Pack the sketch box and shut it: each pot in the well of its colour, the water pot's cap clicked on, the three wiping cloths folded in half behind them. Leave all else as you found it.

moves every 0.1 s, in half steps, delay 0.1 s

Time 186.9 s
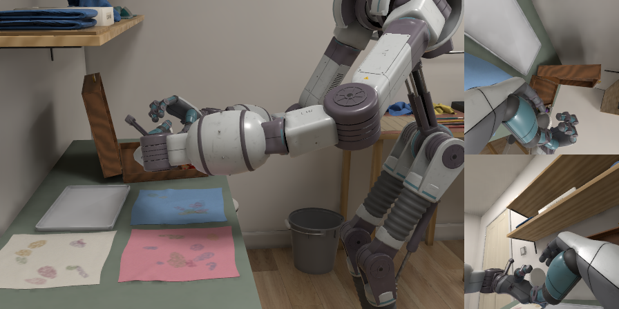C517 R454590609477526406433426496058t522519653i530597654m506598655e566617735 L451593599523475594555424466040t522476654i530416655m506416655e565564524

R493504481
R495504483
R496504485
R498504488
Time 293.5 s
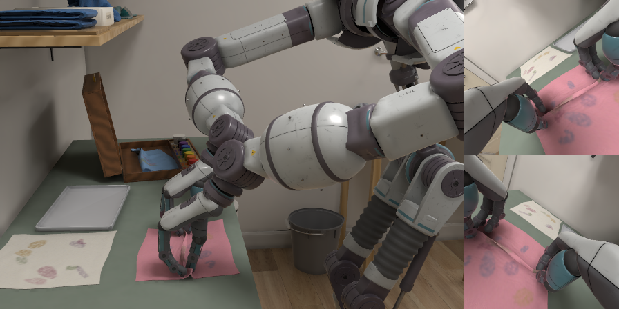C517 R470636537499600499401499488000t523552650i530569653m506567652e478548650 L476636493501600500600499502003t521450654i530418654m506437655e589535433

R500508498 L498506498t503471488i500516496m501510495
L500506498
Lm501511495
R500506500 L500508498
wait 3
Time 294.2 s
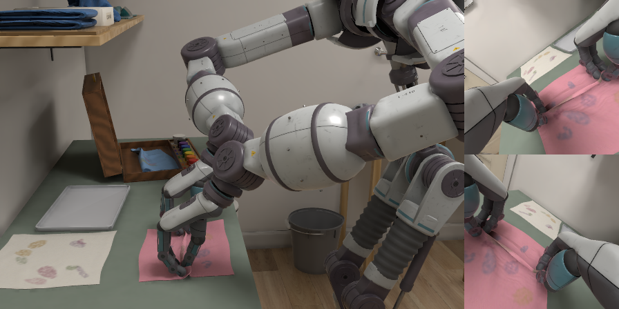C517 R470636537499600500401499488000t523552650i530569653m506567652e478548650 L475636493500600500600500502000t524444653i530425653m506437655e589536433

R500508498
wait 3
R500506500
R500504500 L502504498
R500498498 L502500498
R500492498 L500494498
R500486500 L500486500
R500480500 L500480500
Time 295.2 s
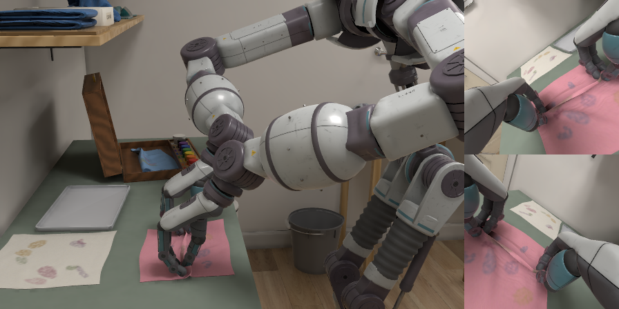C517 R470635537499600500401499488000t523552650i530569653m506567652e478548651 L475635492501600500600499502000t524444652i530425653m506437655e590535433

R500478500 L502480500
R500478500 L502478500
R500476500e494482501 L500474502
R500470500e494478501 L498468500
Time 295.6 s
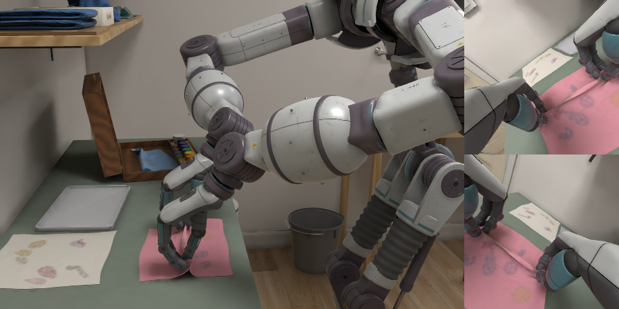C517 R470630537499600500401499488000t523552650i530569653m506567652e477546651 L476631492500600500600500502000t524444652i530425653m506437655e591533432

R500462500e493476503 L500462500
R500456500e493476505 L502456500
R500452500e493474503 L502454500
R500452500e493474503 L500452500
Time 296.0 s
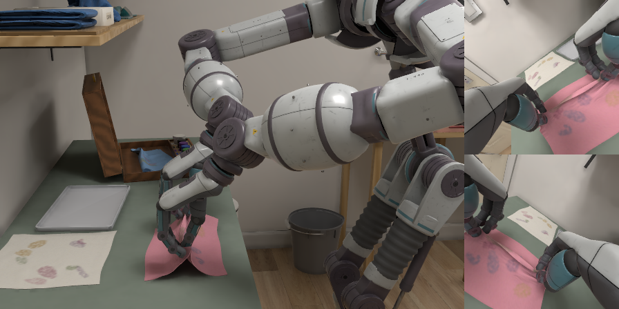C517 R470622537499600500401499488000t523552650i530569653m506567652e475541652 L476623492500600500600500502000t524444652i530425653m506437655e593529431

R500450500e493472503 L500452500
R502454500e493476503 L500454500
R498452500e493474503 L498452500
R500452502e493474503 L500452502
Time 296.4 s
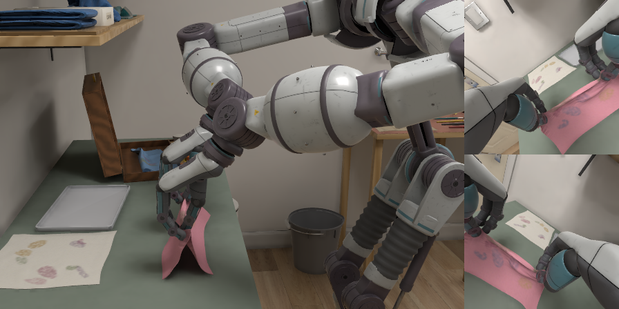C517 R470612537499600499401499488000t523552650i530569653m506567652e474535653 L476612492500600500600500502000t524444652i530425653m506437655e594525431

R502454502e495474503 L500454500
R500454500e496474501 L500456498
R498460500 L500460500
R500472500 L500470500
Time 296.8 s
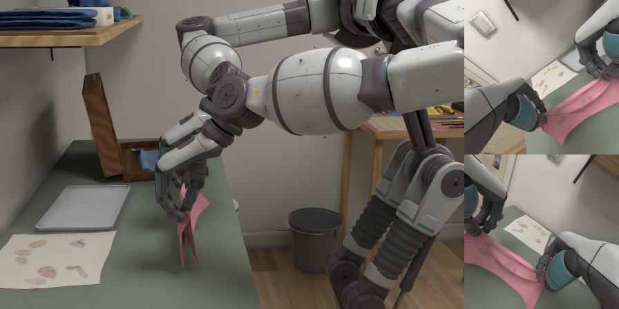C517 R470602537499600499401499488000t523552650i530569653m506567652e473530653 L476603492500600500600500502000t524444652i530425653m506437655e596522430

R500480500 L500478500
R500486500 L500488500
L500496500
hold
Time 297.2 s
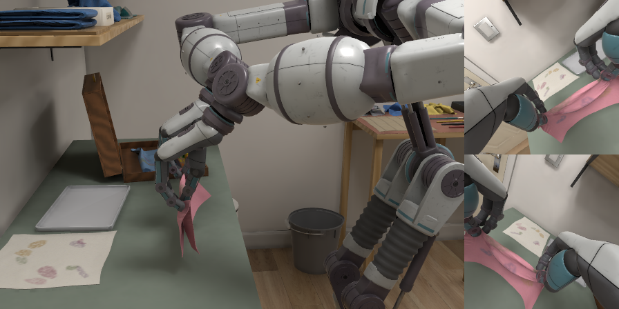C517 R470598537499600500401499488000t523552650i530569653m506567652e473529654 L476599492501600500600499502000t524444652i530425653m506437655e597521430

hold
hold
hold
hold
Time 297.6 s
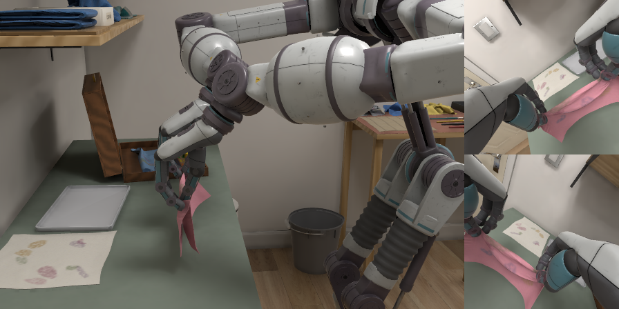C517 R470598537499600500401499488000t523552650i530569653m506567652e473529653 L476599492501600500600499502000t524444652i530425653m506437655e597521430

L500500500
hold
hold
hold
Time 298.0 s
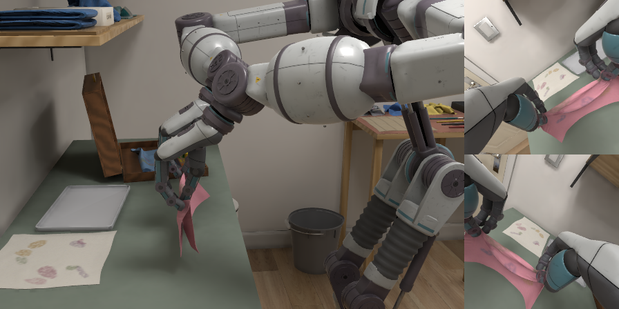C517 R470598537499600500401499488000t523552650i530569653m506567652e473529653 L476599492501600500600499502000t524444652i530425653m506437655e596521430

hold
hold
hold
hold
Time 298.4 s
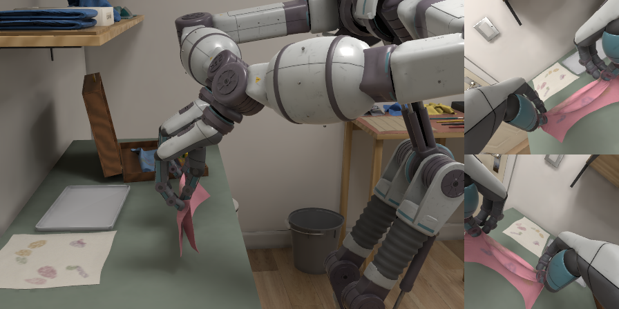C517 R470598537499600500401499488000t523552650i530569653m506567652e473529653 L476599492501600500600499502000t524444652i530425653m506437655e596521430

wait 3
R499500506 L499500504
R498500512 L500500512
R496498522500498500500 L498498522500498500500
R495498532e498490534 L499498532
R493496545500496500500e500488549 L496496546500496500500
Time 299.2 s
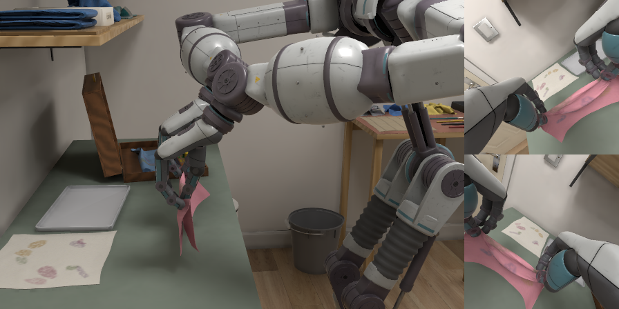C517 R470598540499600500401499487000t523552650i530569653m506567652e473528658 L475599495501600500600499503000t524444652i530425653m506437655e594523430

R491496557e502488561 L497496556500496500500
R489496569500496500500e506488576 L495494570500494500500
R485496579500494498500e510486589 L495494580500494500500
R483494588500494498500e514486600 L493494590500494500500
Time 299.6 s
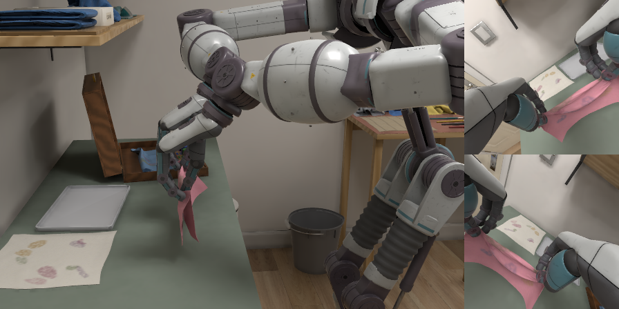C517 R468597553499600500401499485000t523552650i530569653m506567652e474525673 L475598508500600501600499506000t524444652i531425653m506437655e585529432

R482494594500494498500e519484605 L495494594498494500500
R484494597500494500500e525484607 L494494596498494500500
R484492597500494500500e531482606 L494494596500494500500e415548537
R484494595500494500500e537482605 L494496596500492500500e412548542
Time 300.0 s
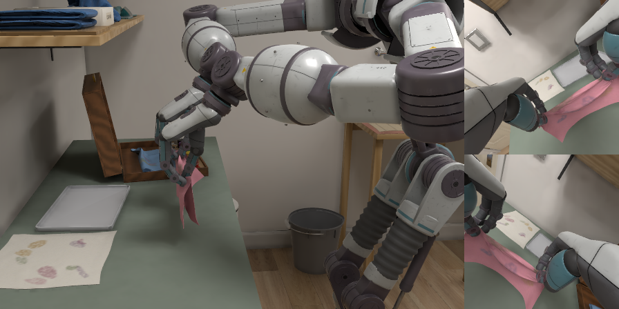C517 R464596572499600500402499480000t523552650i530569653m506567652e479522694 L473597527500600500599500511000t524444652i531425653m506437655e569540438

R482494594500494498500e542482602 L495494594500492500500
R484496595500492498500e548482601 L494494596498494500500
R484496597e552484600 L494496596498494498500
R482492596500494500500e557482597 L490494596498494500500
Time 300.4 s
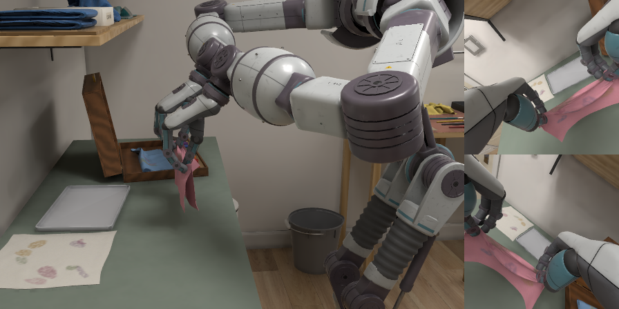C517 R461595591499600500403499475000t523552650i530569653m506567652e488518715 L472595546500600500599500516000t524444652i531425653m506437655e551550449

R482498596500494500500e562486593 L490498596500494500500
R482496598e568486592 L488496599500496500500
R481496602500498500500e573486587 L487496603
R481498604e577488586 L485500605
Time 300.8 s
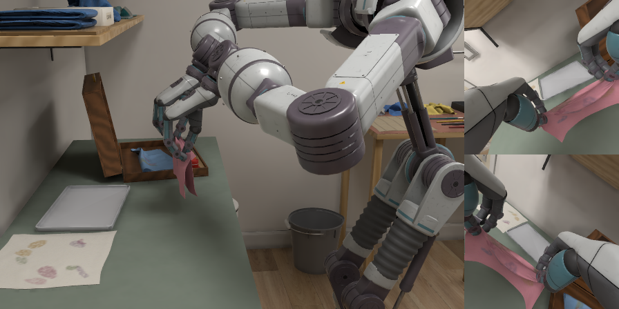C517 R457594611499600500404499472000t523552650i530569653m506567652e502516734 L470594566501600500598499519000t524444652i531425653m506437655e533558465

R481500604e578490580 L483500605
R481500604e581488576 L481500604
R480500606 L481502604
R479496604 L479498604e437514599
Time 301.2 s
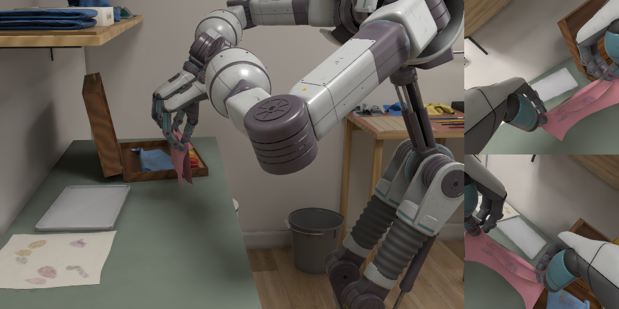C517 R453594632499600500404499472000t523552650i530569653m506567652e518514749 L466595587501600500598499519000t524444652i531425653m506437655e517564485

R481500604 L481500604e443512600
R481500604 L481500604e447508601
R481500604 L480500606e453508602
R478502606 L479500604e459504601
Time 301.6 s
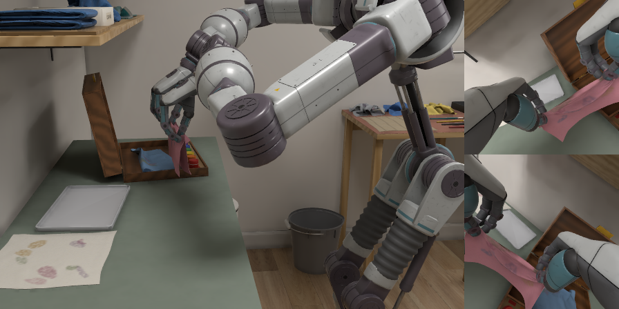C517 R449594654499600500404499472000t523552650i530569653m506567652e534512760 L462595609501600500598499519000t524444652i531425653m506437655e506566506

R479500604 L479500604e463502599
R477500602 L477500602e459478590
R476502595 L478502596e458462582
R476500585 L476500583e468466574
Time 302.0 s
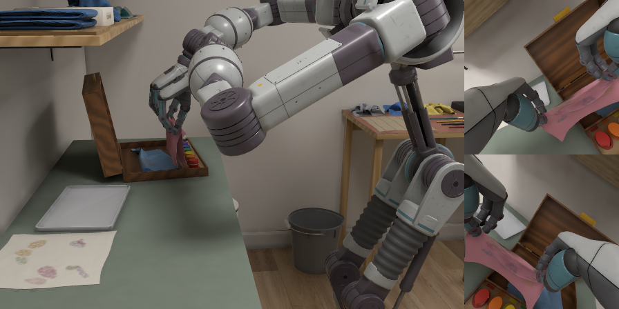C517 R444594675499600500404499472000t523552650i530569653m506567652e547512766 L458595630501600500598499519000t524444652i531425653m506437655e498562525

R477502575 L478502573e481484568
R478502569 L476502569e487494565
R477500567 L477500567e489494565
R477502563 L477504563e492494561
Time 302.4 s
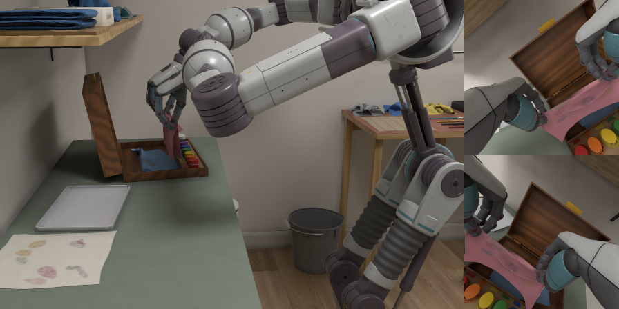C517 R440594690499600500404499472000t523552650i530569653m506567652e553512768 L453595646501600500598499519000t524444652i531425653m506437655e494559540

R476502561 L476502559e493492556
R479502553 L479502551e494490548
R482502546 L483502544e490478539
R486500534 L486500534e488468526
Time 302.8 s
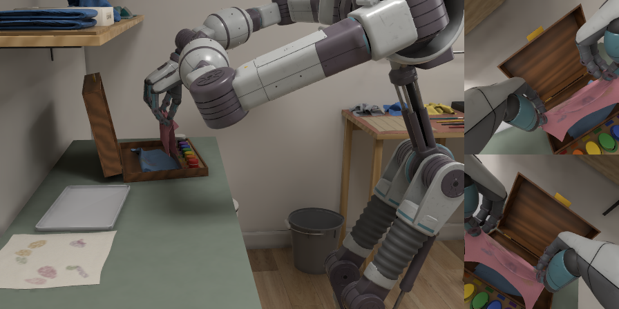C517 R435595702499600500404499472000t523552650i530569653m506567652e555512769 L449595657501600500598499519000t524444652i531425653m506437655e492557550

R490500527 L488500526e489468520
R493502519 L491500517e490474511
R496502512 L496502510e491478505
Le494486501
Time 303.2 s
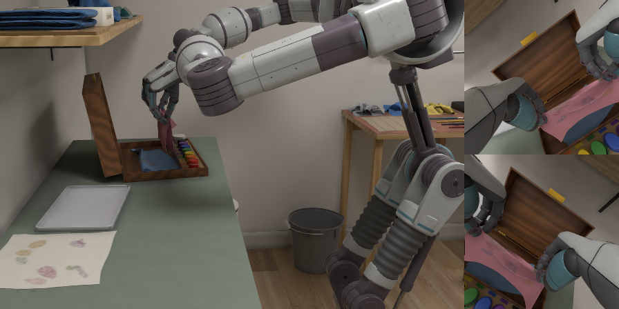C517 R433595708499600500404499472000t523552650i530569653m506567652e556512769 L447596662501600500598499519000t524444652i531425653m506437655e490551553

hold
L500500500
R500500500
hold
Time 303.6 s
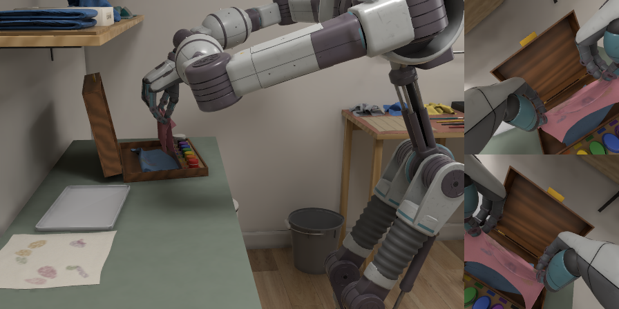C517 R433595708499600500404499472000t523552650i530569653m506567652e556512769 L447595663501600500598499519000t524444652i531425653m506437655e490550554

hold
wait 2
R502502500 L502502500e498492498
R504506503 L504506501e496484497
R506512503 L506512503e494482499
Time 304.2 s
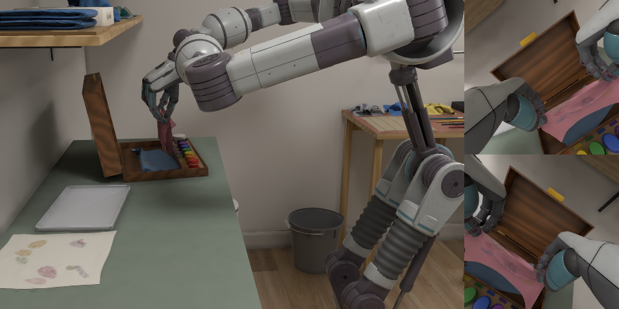C517 R433595708499600500404499472000t523552650i530569653m506567652e556511769 L447596663501600500598499519000t524444652i531425653m506437655e489548553

R510520504 L508518503e496488499
R513526506498500500500 L511526506500498500500e500500502
R513528508 L511528506
R513534508 L511534506
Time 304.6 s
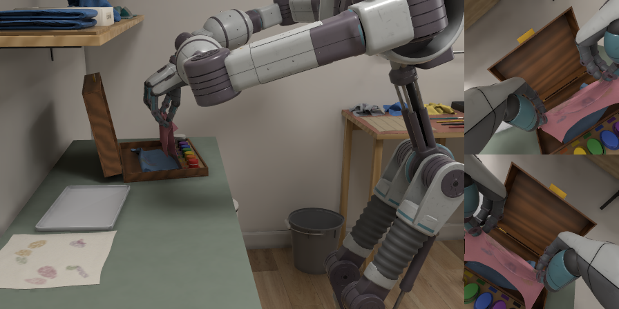C517 R435599709499600500404499472000t523552650i530569653m506567652e557512770 L448600664501600500598499520000t524444652i531425653m506437655e489548554

R509534506 L508534503502500502500
R502532502 L502530502
R494528499 L494530499500500500500
R488526496 L488526496
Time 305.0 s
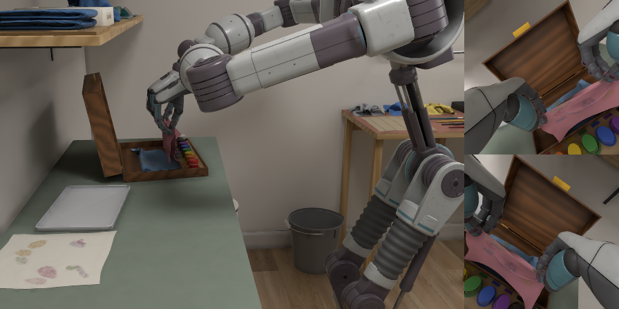C517 R436606710499600499404499472000t523552650i530569653m506567652e556513769 L450606665500600501598500520000t524444652i531425653m506437655e491552554

R484526497 L485526495
R483524495 L483522495e501502496
R483522495 L481522495
R478520496 L479520494e507516497
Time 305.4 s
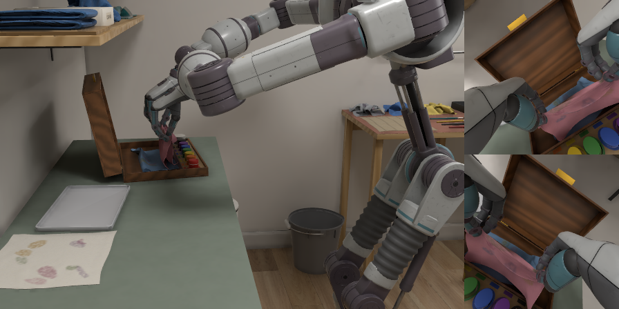C517 R433611709499600499404499472000t523552650i530569653m506567652e552514768 L446612664500600500598500520000t524444652i531425653m506437655e491553554

R477520494 L477520494e509524497
R476522496 L477522494e507518497
R477522494 L475522494e502508498
R475522494 L475522494e502504498
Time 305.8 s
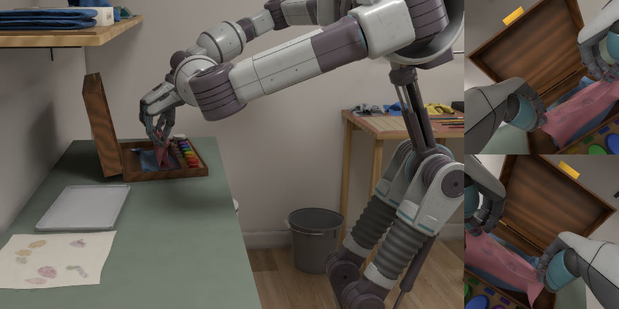C517 R429615708500600499404499472000t523552650i530569653m506567652e546516765 L442616663501600500598499520000t524444652i531425653m506437655e492556554

R475522494 L475522494e502504498
R475520494 L475520494
R474520496 L475520494
R473520493 L475522494
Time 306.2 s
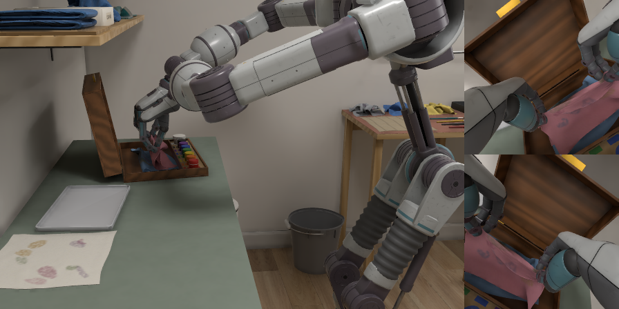C517 R423620706500600499404499472000t523552650i530569653m506567652e540517763 L436620661501600500598499520000t524444652i531425653m506437655e493557555

R475522494 L475522492
R475522494e472502485 L475520492
R476520496e472500485 L477518494
R476516496 L477518494
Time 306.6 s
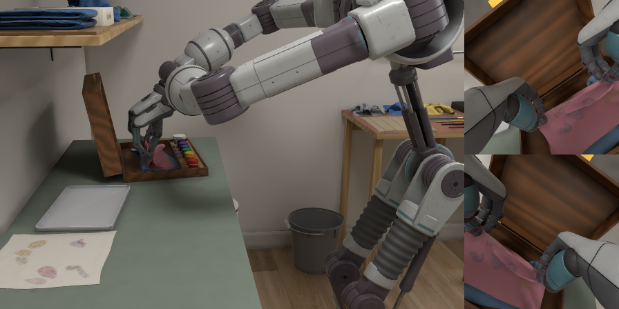C517 R418624705499600499404499472000t523552650i530569653m506567652e534518759 L431625660500600500598499520000t524444652i531425653m506437655e493558555

R479518494 L479518494
R476516496 L479516492
R479516494 L479516494
R482514497 L481514495
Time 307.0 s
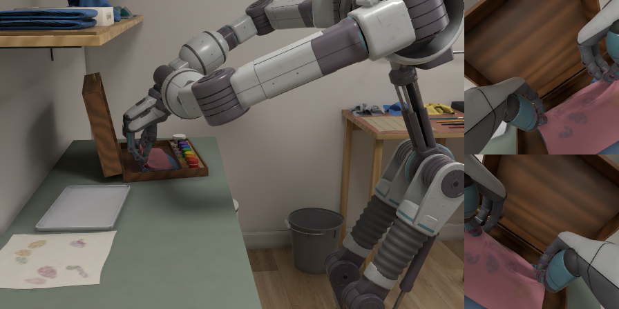C517 R413628704500600499404499472000t523552650i530569653m506567652e529520757 L427628659500600500598499520000t524444652i531425653m506437655e494559556

R485510495 L485510495e500496502
R488506498 L490506496e498494500
R494504499 L494504497
hold
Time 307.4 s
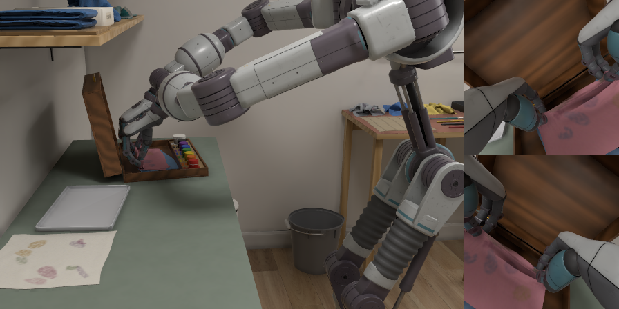C517 R411629703499600499404499472000t523552650i530569653m506567652e526520755 L424630658500600500598500520000t524444652i531425653m506437655e494559556

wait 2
L500500500
Rt502517494
Rt501509497i499493498m500502500 Lt499488494i499506498m500503497
Rt499493501i499504501m500509502 Lt498507499i499499500m499490499
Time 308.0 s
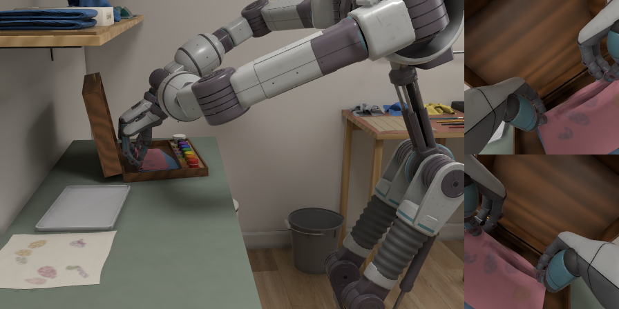C517 R411630703499600499404499472000t523552651i530570653m506568652e526520755 L424630658500600500598500520000t524444652i531424653m506437655e494559556

Rt499483502i500511501m500514502 Lt498518501i499494502m500485500
Rt499481502i500513501m500513502 Lt497524502i500493502m500487500
Rt500487502 Li500494501m500488500
Rt500495501i500503500 Lt499508500i500498500m500493500
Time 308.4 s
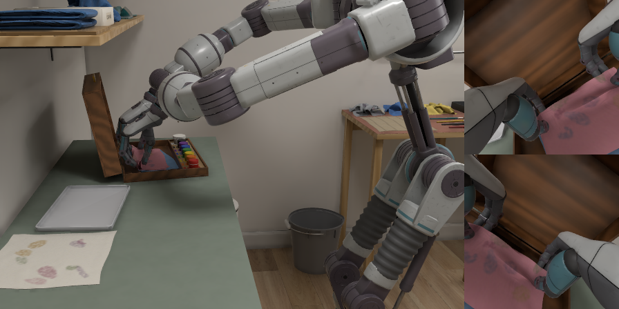C517 R411630703499600499404499472027t521535653i530582654m506582655e526520755 L424630658500600500598500520025t521465653i530418655m506422654e494559556

hold
Lm500499500
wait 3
R498500500 L498500500
R496498499 L496498499
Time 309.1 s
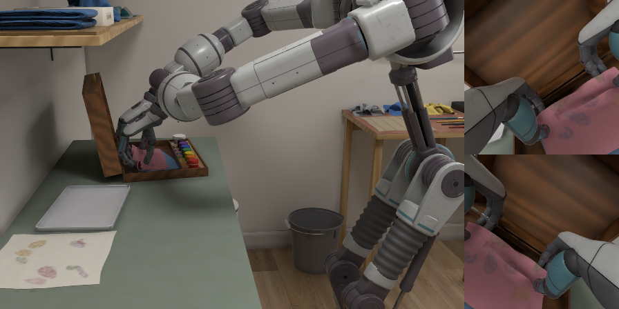C517 R410630703499600499404499472029t521533653i530582654m506583655e526520755 L424630658500600500598500520029t521467653i530417655m506418654e494559556

R494496499 L494496499
R490492498 L492492499
R488492498 L488492498
R487490496 L487490496
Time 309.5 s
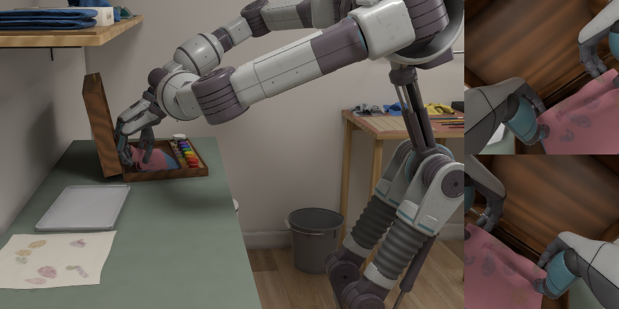C517 R409628703499600499404499472029t521533653i530582654m506583655e525520754 L422629658500600500598500520029t521467653i530417655m506418654e493558557

R488488496 L488488496
R490482498 L490482498
R496474499502500500500 L496476499
R504468501t500499500i500502501m500501500 L504470501t500501500i500499500m500498500
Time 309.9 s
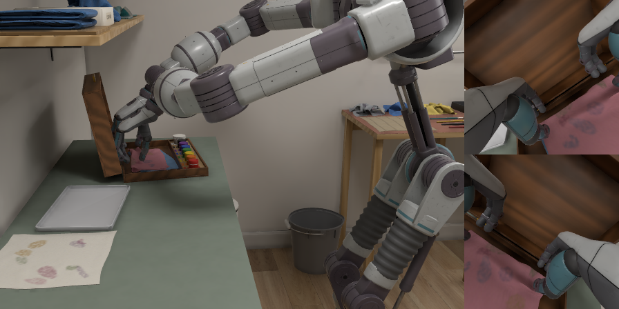C517 R407625702499600500404499472029t521533653i530582654m506583655e525519754 L420626657500600500598500520029t521467653i530417655m506418654e493557556

R514464500 L516464501
R524462500i500501500 L525460498t500502500i500498500e492480485
R537458498t500497500i500502500m500503500 L537458498t500503500i500497500m500498500
R545456497t500499500i500500499m500501500 L545458499t500502500i500498500
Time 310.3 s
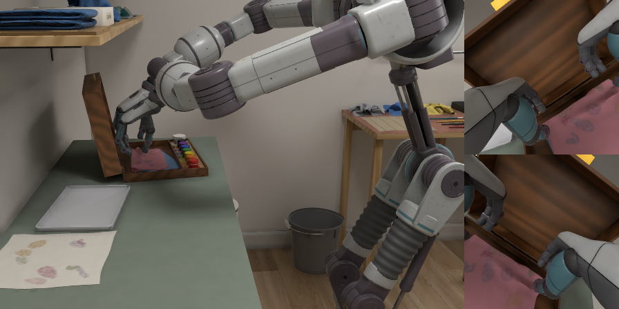C517 R411617702499600500404499472032t521532653i530584655m506584655e530516758 L425618657500600500598500520033t521468653i530415655m506415654e491553553

R551460498t500496500i500504500m500504500 L553462501t500504500i500496500m500496500
R551460498t500499500i500501500m500501500 L549460498t500502500i500499500m500498500
R545464497t500496500i500504500m500504500 L545462497t500505500i500496500m500496500e494486485
R539468498t500499500i500501500m500501500 L539468498498502498500t500502500i500499500m500499500
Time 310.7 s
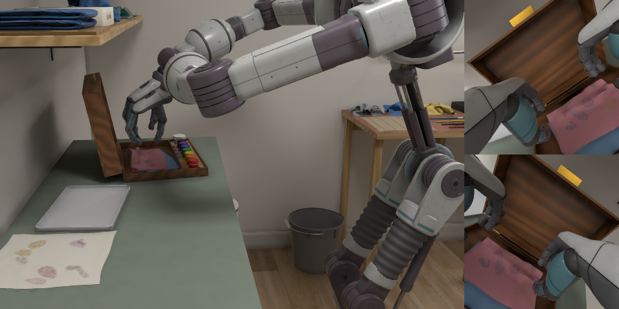C517 R421609702499600500404499472037t521530653i530587655m506587655e540514763 L435610657500600501598500520039t521472653i530412655m506412654e491552549

R527478498t500496500i500504500m500504500 L526478500t501504500i500496500m500497500
R516488499498500498500t500496500 L516488501
R508496499i500503500 L508496501m500498500
L502498500
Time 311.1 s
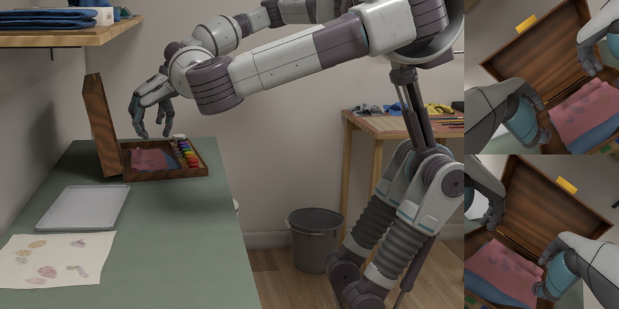C517 R426606702499600500404499472045t521525653i530591655m506591655e544514765 L439606657500600500598500519046t522475653i530409655m506409654e490551548

hold
hold
R501500494 L501500494
R505500485e492496497 L505500485
R509498471e492496497 L511500469
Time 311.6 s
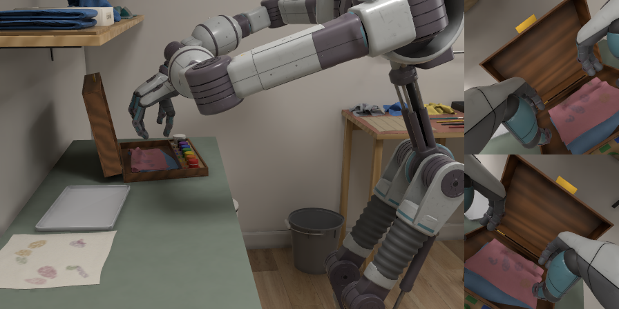C517 R426606701500600500404500472046t521525653i530591655m506591655e544513765 L439606656500600500598500519046t522476653i530408655m506409654e490551547

R513496456e490496496 L515498456
R522498439e487502494 L520498440
R527498425e485504493 L525498425
R531496410e474500488 L531496410
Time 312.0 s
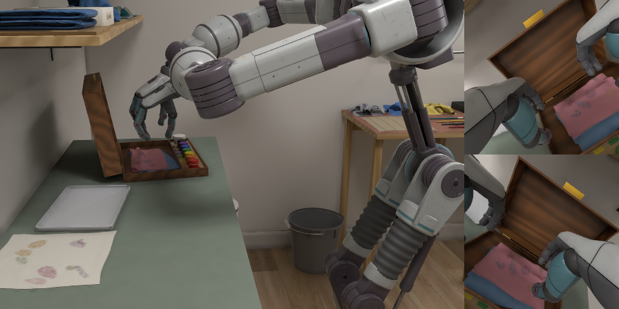C517 R429605691500600500404499472046t521525653i530591655m506591655e542513764 L443606646500600500598500519046t522476653i530408655m506409654e491552535

R535498398 L535498398
R537496388 L536498390e524498390
R537498388 L535498386500498498500e528492389
R531498388 L531498386e534490390
